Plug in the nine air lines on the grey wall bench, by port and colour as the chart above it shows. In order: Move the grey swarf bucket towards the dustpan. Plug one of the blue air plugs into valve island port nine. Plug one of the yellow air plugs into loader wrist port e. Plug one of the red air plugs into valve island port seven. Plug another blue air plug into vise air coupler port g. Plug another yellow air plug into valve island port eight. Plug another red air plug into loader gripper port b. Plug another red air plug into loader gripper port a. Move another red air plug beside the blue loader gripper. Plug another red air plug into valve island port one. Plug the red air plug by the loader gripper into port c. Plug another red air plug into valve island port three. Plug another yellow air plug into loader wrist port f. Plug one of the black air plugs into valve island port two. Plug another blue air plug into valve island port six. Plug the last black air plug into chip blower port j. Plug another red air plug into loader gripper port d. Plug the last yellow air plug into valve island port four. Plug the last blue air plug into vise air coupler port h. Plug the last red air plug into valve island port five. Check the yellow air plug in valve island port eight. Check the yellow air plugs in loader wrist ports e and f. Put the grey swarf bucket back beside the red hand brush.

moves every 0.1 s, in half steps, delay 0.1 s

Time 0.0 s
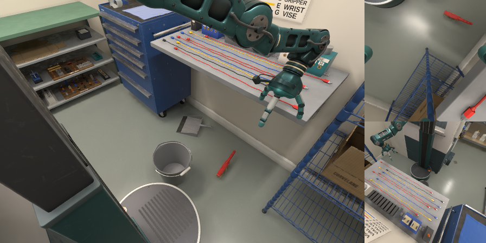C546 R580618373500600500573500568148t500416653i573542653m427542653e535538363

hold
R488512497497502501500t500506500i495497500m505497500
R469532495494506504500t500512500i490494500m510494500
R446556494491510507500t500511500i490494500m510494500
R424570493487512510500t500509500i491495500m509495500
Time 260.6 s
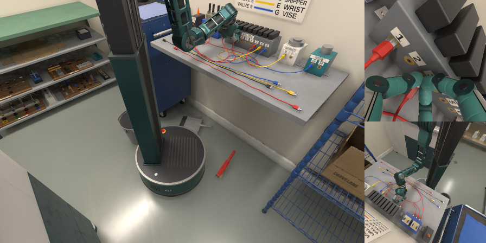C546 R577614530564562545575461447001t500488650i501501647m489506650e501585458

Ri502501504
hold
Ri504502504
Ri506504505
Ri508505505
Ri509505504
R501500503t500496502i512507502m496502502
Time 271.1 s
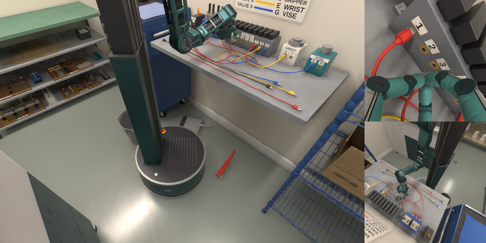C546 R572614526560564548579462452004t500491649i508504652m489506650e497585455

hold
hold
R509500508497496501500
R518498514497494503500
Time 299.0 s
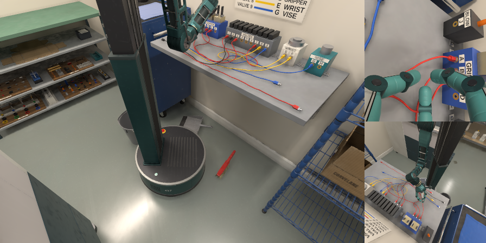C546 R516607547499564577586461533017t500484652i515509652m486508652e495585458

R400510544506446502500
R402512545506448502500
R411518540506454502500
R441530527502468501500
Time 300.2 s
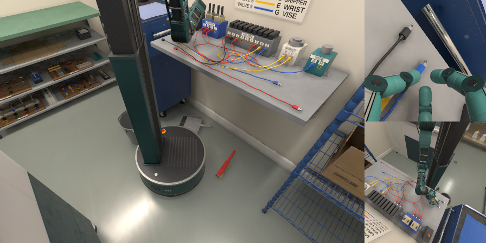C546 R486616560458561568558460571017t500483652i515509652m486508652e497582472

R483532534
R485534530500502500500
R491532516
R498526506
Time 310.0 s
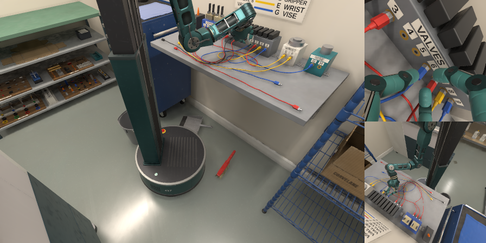C546 R586609508559565548580462454023t500482653i518510652m482510654e506584454

R392490534500458500500
R383500549501454498500
R383500554503456497500
R381500553505458498500
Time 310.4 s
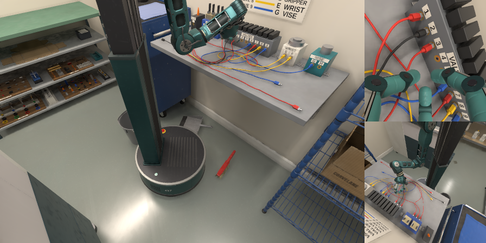C546 R565606512544564563589461477018t500483652i515509653m485509653e497585452

R381500553505460498500
R382502551506458496500
R385502550505458498500
R386504553503456499500
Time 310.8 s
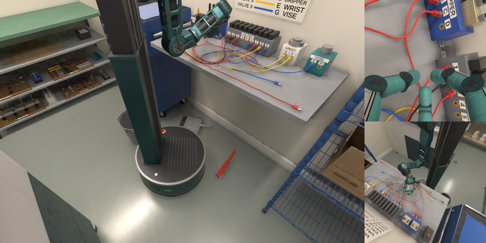C546 R540606523526561575591459502017t500483652i515509653m486508652e488586449

R387504554502454501500
R387506555502452501500
R387506555502450501500
R384506557501450503500
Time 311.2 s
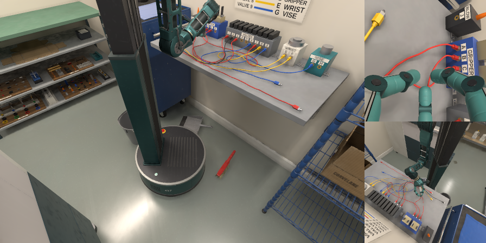C546 R513607535498560580584458533017t500483652i515509653m486508652e488586448

R384506557499450502500
R386508557499450502500
R388508558499450502500
R390510557499452502500
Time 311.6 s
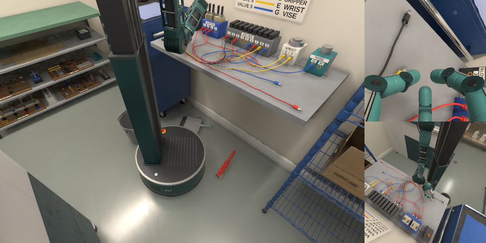C546 R488608547470560574568459560017t500483652i515509653m486508652e492585458

R399514552499456502500
R433528534499468502500
R469540517497482501500
R491530505
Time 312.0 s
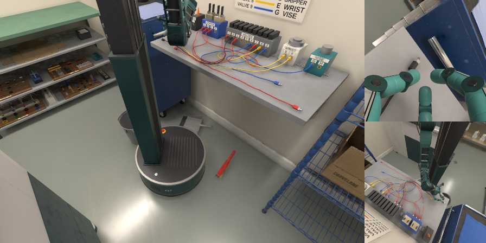C546 R470613555451560563550460577017t500483652i515509653m486508652e493584469

R499512502
hold
hold
hold
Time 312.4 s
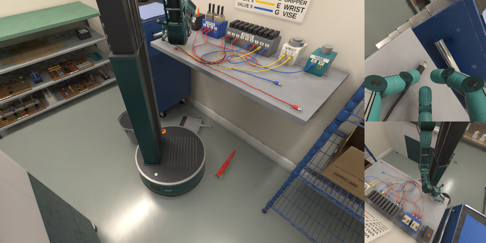C546 R470616555450560562549460578017t500483652i515509653m486508652e493583469

hold
hold
hold
hold
R491512516t500496500i504502500m496502500
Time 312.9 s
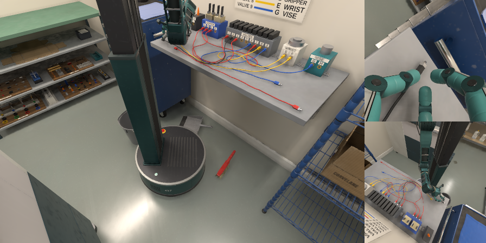C546 R470616555450560562549460578017t500483652i515509653m486508652e493583469

R481524529
R479532534
R484534528
R491530516
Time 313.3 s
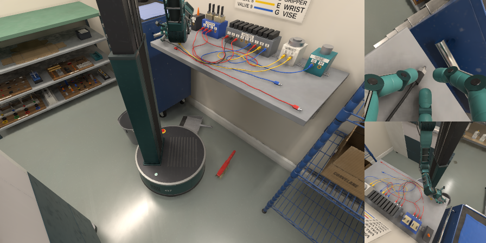C546 R466621561450561562549461578025t500479652i518511653m482510652e493583473

R497526503
R501516498
Rt500498501
Rt500496502m498501501
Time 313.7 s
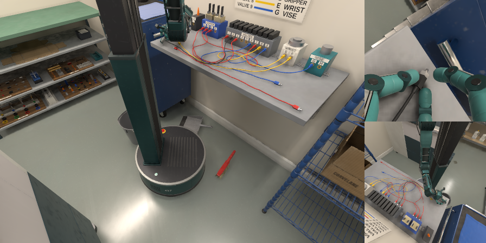C546 R465624562450559563549460577023t500482651i519511653m483510652e493582474

hold
Rt500499502i497498500m500500501
Rt500502501i495497500m502499501
Rt500503501m503498501
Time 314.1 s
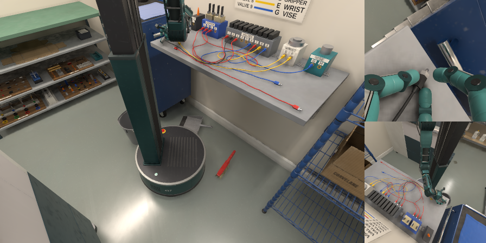C546 R465624562450560563549460577021t500483652i518510653m484509652e493582474

Rt500503501i495497500m503498501
Rt500498501i495497500m498501501
Ri495497499
Rt500497500i495497499
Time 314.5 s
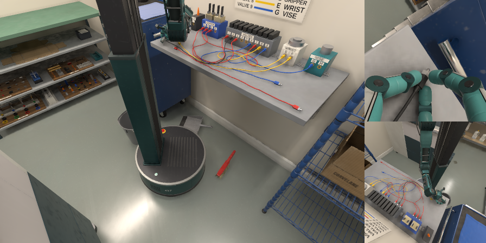C546 R466624562450560563549460577013t500485652i512507653m486508652e493582474

Ri495497500
hold
Ri496498500
Rt500504499i493496496m506497498
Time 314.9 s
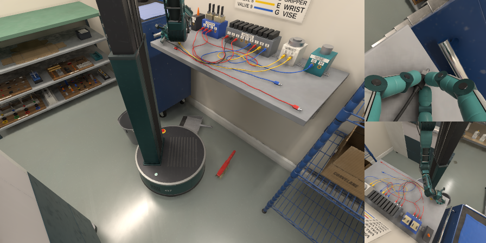C546 R466624562450560563549460577009t500485651i506504653m486508652e493582474

Rt500515493i480489485m519489488
Rt500525485i471483472m531482476
Rt500526482i468482468m532481472
Rt500524484i471483471m530483475
Rt500522485m530483474
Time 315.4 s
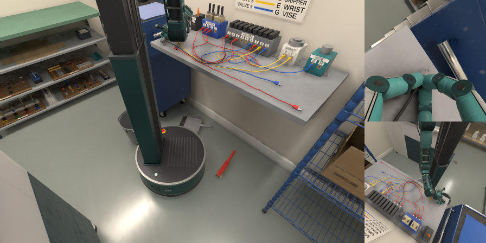C546 R465624562450559563549460577000t500489649i502501650m490506650e493582474

hold
hold
Ri508505504
Ri513507506
Ri517510508
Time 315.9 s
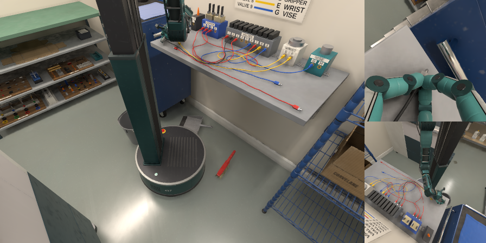C546 R465624562450559563549460577000t500489649i502501649m490506650e493582474

Ri505503503
Ri496498498
Rt500521486
hold
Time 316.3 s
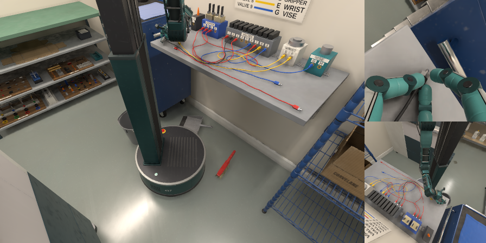C546 R465624562450560563549460577008t500490649i513507655m490506650e493582474

hold
hold
R502490496
R503468499498502499500
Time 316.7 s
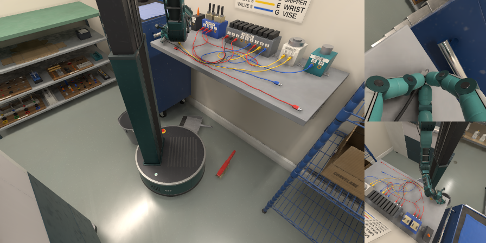C546 R466623562451560562549460577005t500490649i508505652m490506650e493582474

R511448509500514500500
R521446518500526500500
R533454525500540500500
R540464533500548500500
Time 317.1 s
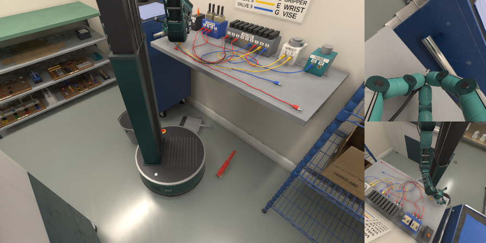C546 R469614564459561568558460571005t500490649i508505652m490506650e493582473

R544470539500552500500
R543470541502552501500
R542472538502554501500
R541478535502554501500
